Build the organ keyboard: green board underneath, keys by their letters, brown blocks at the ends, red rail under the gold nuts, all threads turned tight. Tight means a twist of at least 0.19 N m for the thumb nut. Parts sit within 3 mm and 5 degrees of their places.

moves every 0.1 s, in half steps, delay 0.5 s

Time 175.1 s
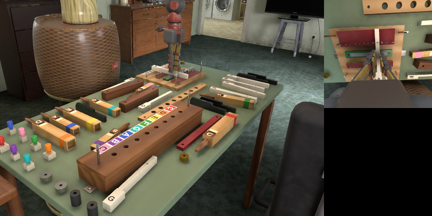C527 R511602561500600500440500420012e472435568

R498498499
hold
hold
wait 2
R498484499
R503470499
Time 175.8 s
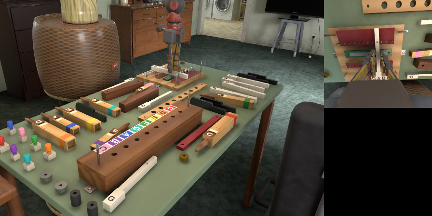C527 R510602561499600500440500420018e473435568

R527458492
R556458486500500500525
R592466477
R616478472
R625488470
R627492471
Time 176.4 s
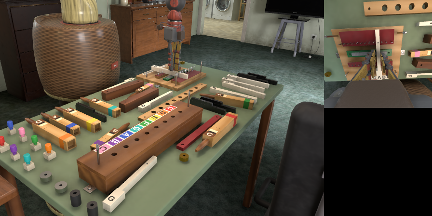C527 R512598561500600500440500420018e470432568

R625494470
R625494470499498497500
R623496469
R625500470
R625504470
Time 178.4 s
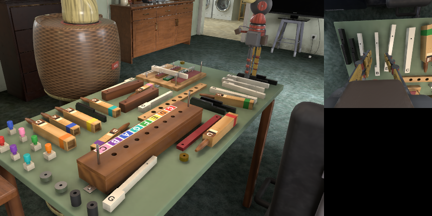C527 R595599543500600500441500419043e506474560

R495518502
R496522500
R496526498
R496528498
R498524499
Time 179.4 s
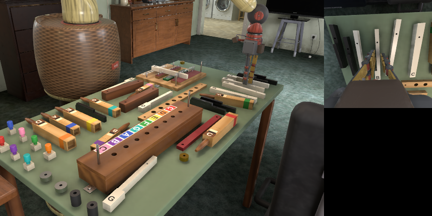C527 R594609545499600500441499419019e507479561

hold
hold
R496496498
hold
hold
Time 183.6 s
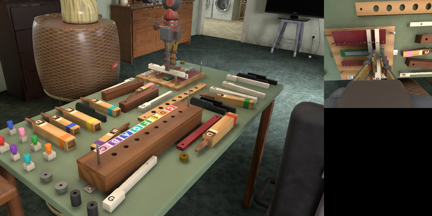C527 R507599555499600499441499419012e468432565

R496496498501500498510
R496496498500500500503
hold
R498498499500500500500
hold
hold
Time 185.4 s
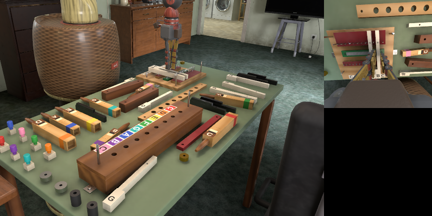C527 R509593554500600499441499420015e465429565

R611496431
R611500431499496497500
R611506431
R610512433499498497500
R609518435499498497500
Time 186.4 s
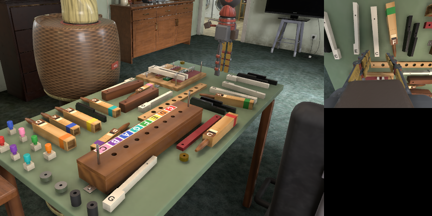C527 R562591524499600500444499417052e487449551

hold
hold
hold
hold
hold
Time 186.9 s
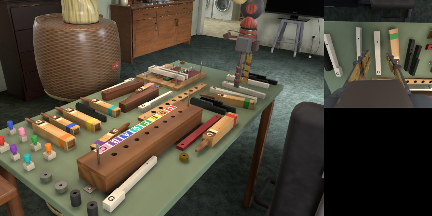C527 R578599515499600500445500416052e497467545

R495502502500500500478
R491506505
R491510507
R492510503
R495514502
R496516500
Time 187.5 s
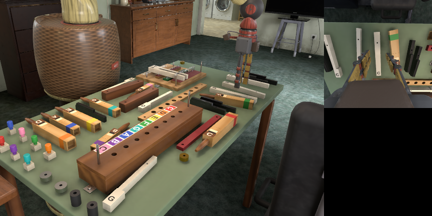C527 R578599515500600500445500416052e497467545

R497522501
R498526499
R496530500
R496524500
R496512498
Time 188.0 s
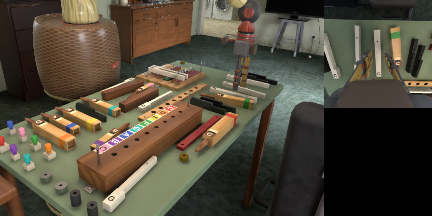C527 R577603516499600500445500416032e498469545

hold
hold
R497496501500500500484
hold
hold
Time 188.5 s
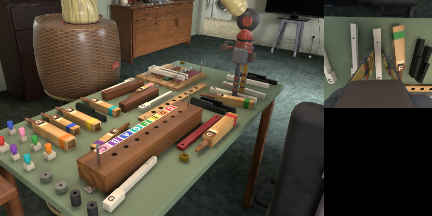C527 R576610516499600500445500416030e499473545

hold
hold
hold
hold
hold
hold
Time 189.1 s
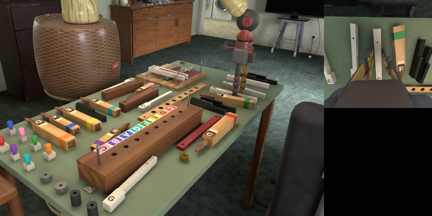C527 R576610517499600500445499416030e499474545

R498496499501500498490
hold
hold
hold
hold
hold
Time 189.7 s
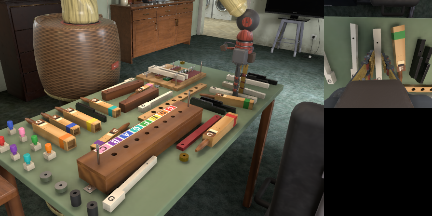C527 R576610516499600500445499416021e499473545

hold
R496482498
R496462500
R490426502
R478404510
R445406527498502499500
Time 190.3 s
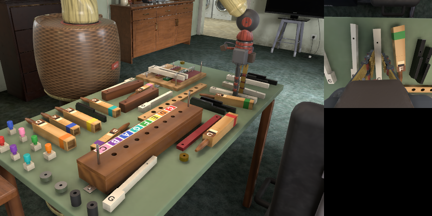C527 R577610516500600500445500416021e499473545

R407428546
R380452559500502500500
R375466561500502500500
R372478562500502500500
R372486562500502500500
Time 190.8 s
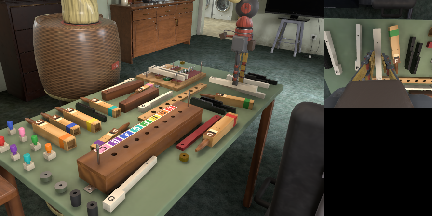C527 R572594519501600499445500417021e493458548

R372490562500502500500
R370494563500502500500
R372498564500502500500
R374504563500502500500
R388518555500502500500
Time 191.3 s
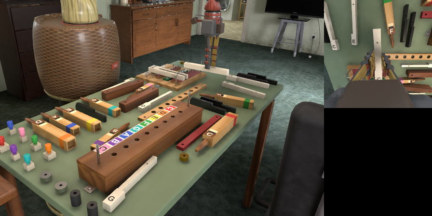C527 R541586534503600498443500418021e474436557

R408530544500502500500
R446538525
R479534509
R496520498
R499506497
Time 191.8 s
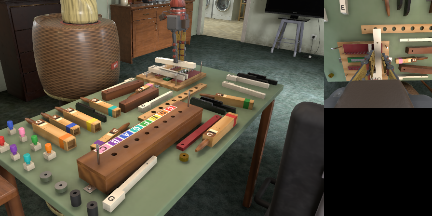C527 R510587549505600497442500419021e459425565

hold
hold
hold
hold
R498502499
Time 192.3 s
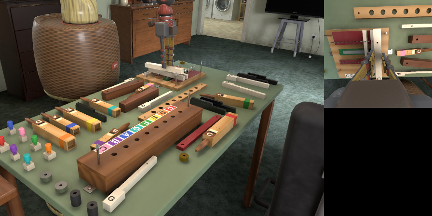C527 R503594552504600497441500419021e461428565

R498508499
R498514499
R499516497500502500500
R498516499502502501500
R498516499505500504500
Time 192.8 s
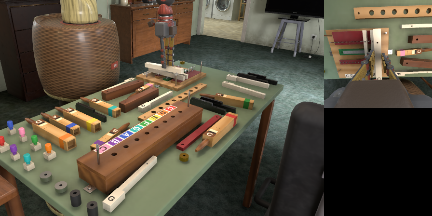C527 R503594552504600497441500419021e461428565

R500514500506500507500
R499512497504500506500
R498506499503500503500
hold
hold
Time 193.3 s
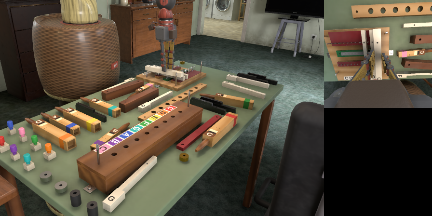C527 R504599552503600498441500419021e464431563

hold
R498498499500500500510
R498498499500500500506
hold
hold
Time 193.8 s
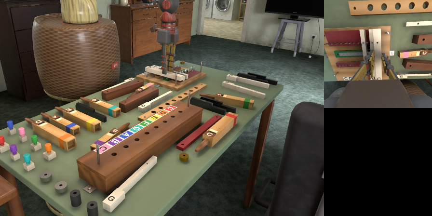C527 R504601552500600500441500419021e467433562

hold
hold
hold
hold
R497484497
R497468492
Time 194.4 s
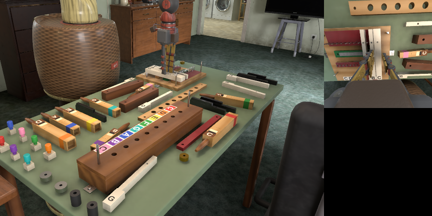C527 R504600552500600500441500419027e467433562

R500446470498492499500
R500434444500480500515
R503436408500470500500
R505446383500462500500
R505460368499458502500
R507468364497456501500
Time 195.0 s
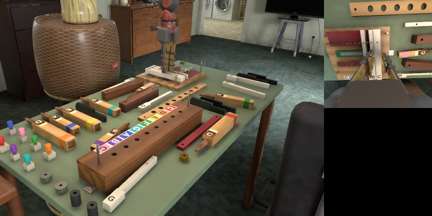C527 R504597551500600500441500419027e463430562

R507474364497456501500
R505478363497454501500
R506482362497454501500
R506488362497454501500
R506490362497454501500
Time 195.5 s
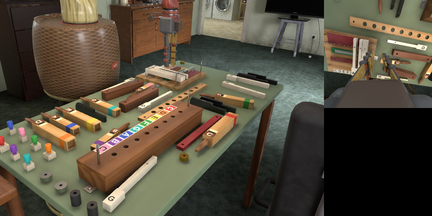C527 R506584525500600501467501406031e456426550

R505494363497454501500
R507496364496454498500
R507498364496456498500
R507500364497456501500
R507502364497454501500
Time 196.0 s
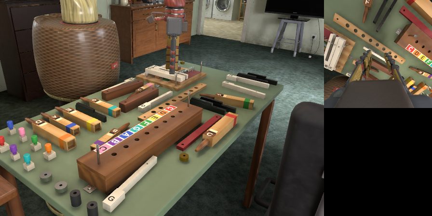C527 R509580491500600501506501400042e456432533

R508508367497454501500
R508510367496456498500
R508516367496456498500
R506522370496456498500
R506532386498460499500
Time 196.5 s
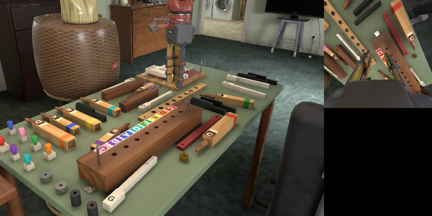C527 R511580457499600501544501410042e458444515

R506536407498468499500
R503536441496480498500
R502528470496488498500
R500514494
hold
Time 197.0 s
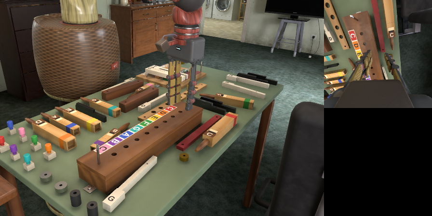C527 R514584423500600501575501434042e460467497

hold
hold
hold
hold
hold
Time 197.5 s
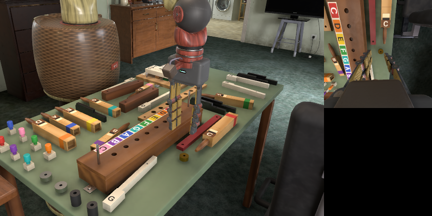C527 R515592412500600501583500444042e461478492

R500496506
hold
R500496506
hold
hold
hold
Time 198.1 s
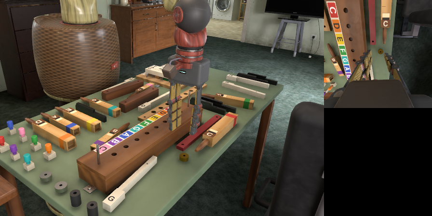C527 R515592412500600500583500444042e461478492

B499498500
B496492500
B490483500
B485473500
B480464500
R496494500 B478459500
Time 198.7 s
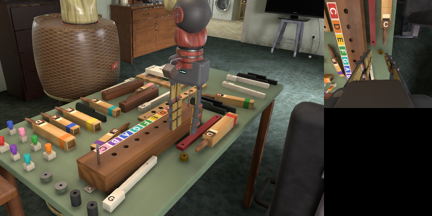C527 R515592412500600500583500444042e461478492

B476457500
B477458500
B479463500
B484470500
B489480500
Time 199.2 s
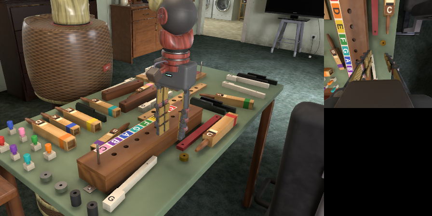C527 R502592402500600500583500444042e449478482

B495490500
hold
hold
hold
hold
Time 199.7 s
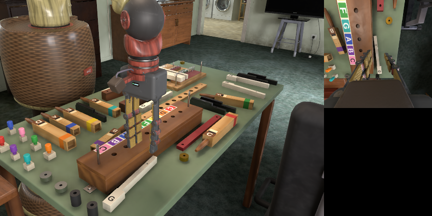C527 R488592389500600500583500444042e435478469

R496496500500514500510
R497496501500530500500
R499496502500556500500
R497498501500578500500
R496498498501596498500
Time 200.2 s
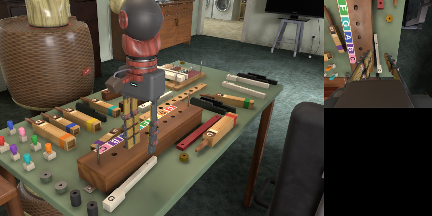C527 R488592389500600500583500444042e434478469

R494498498499602497500
R494496498498604499500
R496496498500604500500
R496496498501606498500
R497496497501606498500
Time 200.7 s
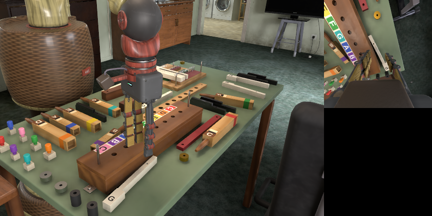C527 R488592388500600501544501410052e434479468

R495496496500604500500
R494496498500604500500
R494496498500606500500
R496494498501606498500
R496496498501604498500
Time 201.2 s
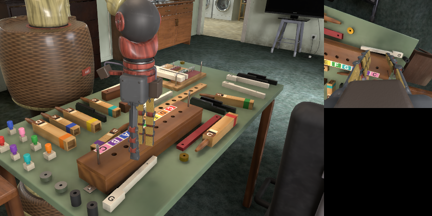C527 R487592387501600500455500411052e434479468

R494498498501604498500
R494498498500600500500
R496496498500592500500
R498496499498570499500
R497496501498548499500
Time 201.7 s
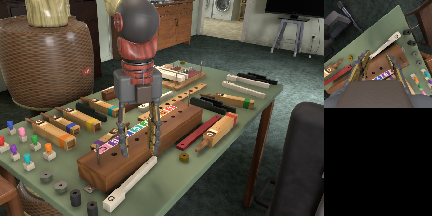C527 R487592385500600500404500472052e433481467

R498496504500524500500
R498496504
hold
hold
hold
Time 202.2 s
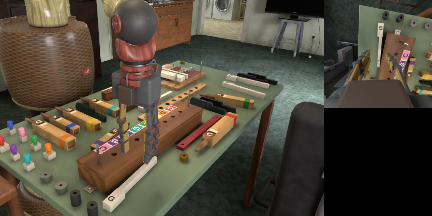C527 R486593384500600500412500548052e433482466

hold
hold
R497494503
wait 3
B500499500
B498493500
B495481500
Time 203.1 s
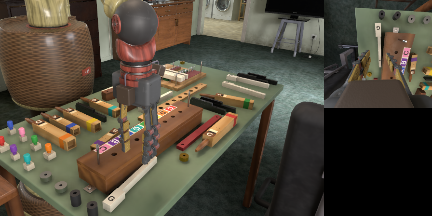C527 R486593384500600500414500551052e433482466

B492468501
B490460501
B489457501
B490460500
B492468500
B495481500
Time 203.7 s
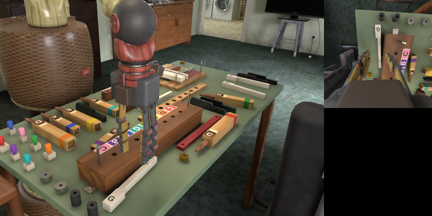C527 R485593382500600500414500551052e431482464

hold
hold
hold
hold
hold
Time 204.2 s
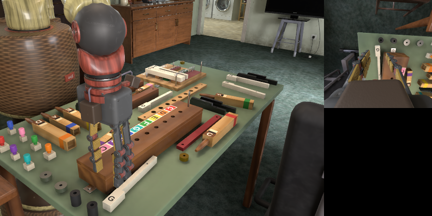C527 R472593364500600501414500551052e419482446

hold
hold
hold
R501500507500500500477
R504506510
